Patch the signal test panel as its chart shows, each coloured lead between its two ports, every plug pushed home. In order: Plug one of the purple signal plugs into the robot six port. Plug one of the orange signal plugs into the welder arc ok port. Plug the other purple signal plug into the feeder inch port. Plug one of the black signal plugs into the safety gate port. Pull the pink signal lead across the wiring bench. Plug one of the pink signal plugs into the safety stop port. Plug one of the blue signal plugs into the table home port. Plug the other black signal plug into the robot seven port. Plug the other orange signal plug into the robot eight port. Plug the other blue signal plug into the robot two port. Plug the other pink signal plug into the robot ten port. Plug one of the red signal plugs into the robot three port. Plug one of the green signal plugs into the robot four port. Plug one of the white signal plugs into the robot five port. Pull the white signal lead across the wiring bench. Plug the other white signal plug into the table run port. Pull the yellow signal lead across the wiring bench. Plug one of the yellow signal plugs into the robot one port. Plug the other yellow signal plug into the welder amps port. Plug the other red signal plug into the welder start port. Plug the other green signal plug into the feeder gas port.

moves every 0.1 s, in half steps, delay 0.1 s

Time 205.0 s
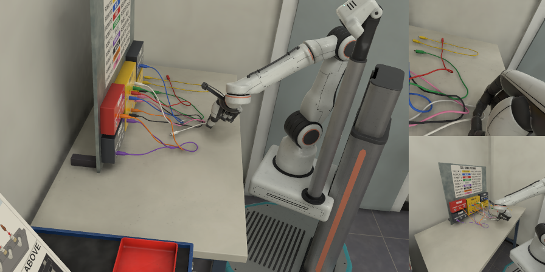C534 R529726614464593510529500596000t525556655i527574658m509564590r485561580l469560572e636626605

Rl501499501
hold
hold
Rt500504498i500495497m500500501
Rt500499498i499502498m500499506r500498503l501498503
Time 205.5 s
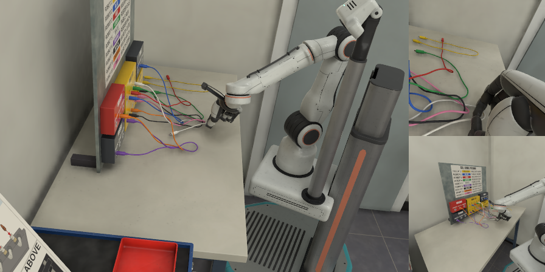C534 R529726614465593510529500596000t525556655i527574658m509564590r486561581l469559573e636626605

Rt500493499i499510499m500498509r500498505l501498505
Rt500490500i498513500m500499511r500498510l501498509
hold
Rm500499505r500499507l500499505
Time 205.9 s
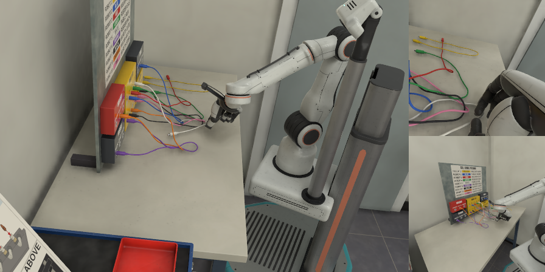C534 R529726614464593510529500596001t525550654i526583656m509562600r486558587l470556579e636626605

Rm499500503r500500503
Rr500500502
hold
hold
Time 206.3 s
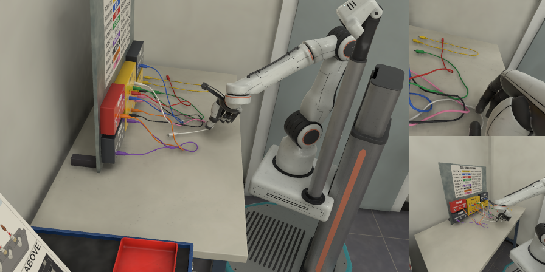C534 R529726614464593510529500596007t524546655i525587657m509562605r486557594l469555584e636626605

hold
hold
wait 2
R496494500
R489480495
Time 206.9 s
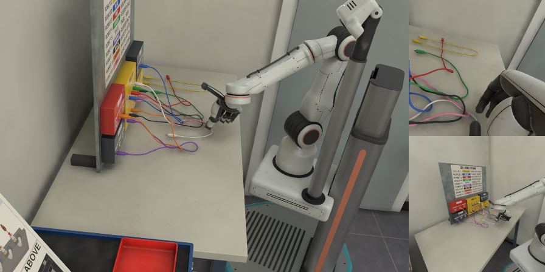C534 R529726614465593510529500596007t524546655i525588657m509562605r486557594l469555584e636626605

R480472490500494500500
R470476483501486503500
R467484482499478506500
R465492481498470508500
